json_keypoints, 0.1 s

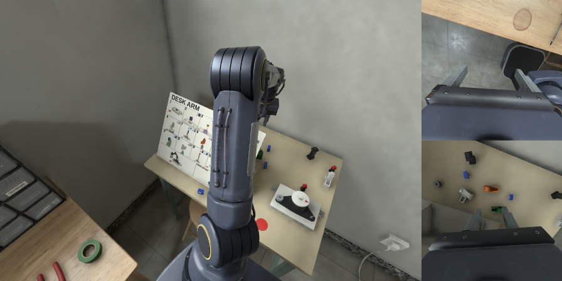R 185 -674 172, 6 -12 -99, -92 -39 0, 46. L 190 470 234, 0 0 -100, 17 -99 0, 110. Base. Camera 14 -66 714, 37 -56 -74, -83 -56 0
{"right": {"points": [178.6, -658.6, 290.7, 216.0, -660.6, 172.0, 154.9, -686.5, 171.7]}, "left": {"points": [190.2, 470.3, 354.3, 201.0, 405.8, 234.5, 179.3, 534.0, 234.1]}, "base": [0.0, 0.0, 0.000]}

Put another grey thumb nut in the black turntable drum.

{"right": {"points": [206.3, -659.7, 275.9, 243.5, -650.2, 157.5, 194.9, -695.4, 157.2]}, "left": {"points": [189.9, 470.2, 354.4, 200.8, 405.7, 234.6, 179.2, 533.9, 234.2]}, "base": [0.1, 0.0, 0.000]}
